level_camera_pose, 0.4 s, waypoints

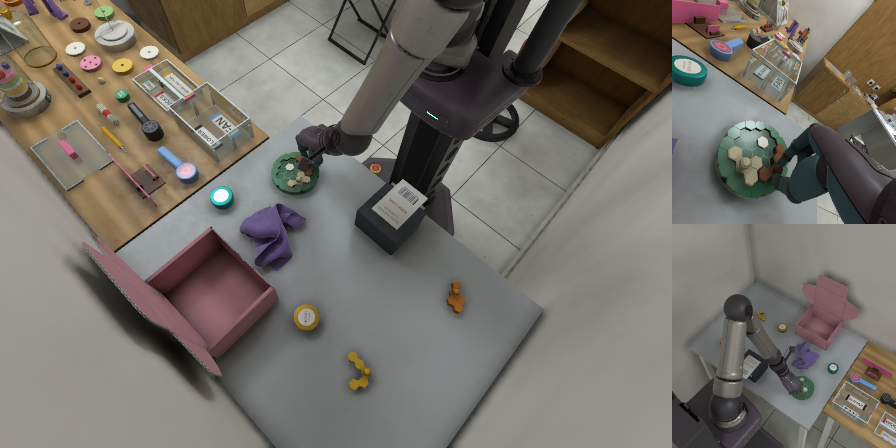R -36 785 554, -2 100 2, -65 -3 76, 4, tips 15 32 124, 16 57 126, 7 45 63, -10 43 56, -22 41 51. Base. Camera 823, 3 90 43, 100 -4 0
R491696388498600502435497576004t500500500i500500500m500500500r500500500l500500500 B500500500

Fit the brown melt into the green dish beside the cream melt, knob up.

R491697388498600502435497576010t501497500i499504500l501499501 B500499500
